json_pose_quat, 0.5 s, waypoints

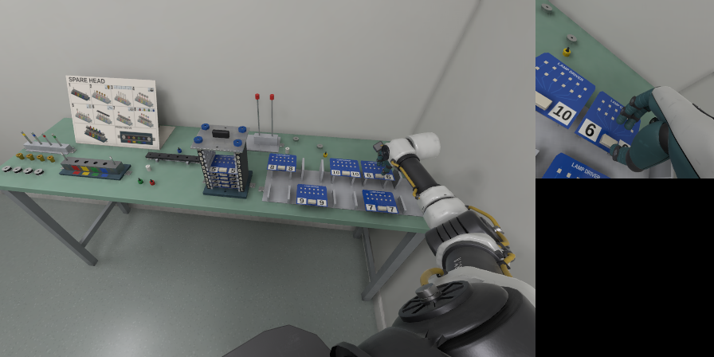R 440 -713 113, 6 -3 -100, 82 -57 7, 28, tips 15 25 125, 24 68 126, 7 68 125, -10 40 66, -21 39 60. Base. Head -28 45. Camera 66 -45 713, 62 -33 -71, -47 -88 0
{"arm": {"position": [0.440, -0.713, 0.113], "rotation": [0.029, 0.885, 0.465, 0.018], "gripper": 0.028, "thumb": [0.015, 0.025, 0.125], "index": [0.024, 0.068, 0.126], "middle": [0.007, 0.068, 0.125], "ring": [-0.010, 0.040, 0.066], "little": [-0.021, 0.039, 0.060]}, "base": [0.000, 0.000, 0.000], "head": [-0.487, 0.786]}

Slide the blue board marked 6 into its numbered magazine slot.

{"arm": {"position": [0.437, -0.716, 0.109], "rotation": [0.020, 0.886, 0.464, 0.014], "index": [0.023, 0.068, 0.126], "little": [-0.021, 0.039, 0.059]}}
